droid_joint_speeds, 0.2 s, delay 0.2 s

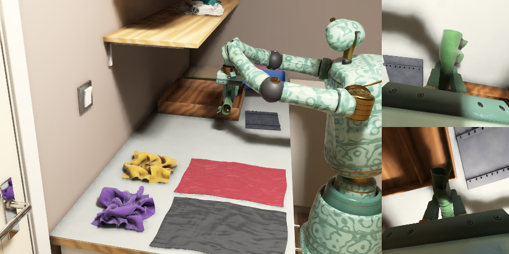R joints 107 13 -70 71 139 -141 23, 599 -75 144, 0 1 -100, -100 3 0, 26. L joints 111 9 -75 65 139 -135 16, 604 49 151, 0 0 -100, 100 -2 0, 21. Torso joints 193. Base. Camera 463 1750 740, 16 -91 -39, -98 -19 3

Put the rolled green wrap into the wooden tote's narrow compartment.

[0.00, 0.00, 0.00, 0.00, 0.00, 0.00, 0.00, 0.78, 0.00, 0.00, 0.00, 0.00, 0.00, 0.00, 0.00, 0.82, 0.000, 0.000, -0.046, 0.00]
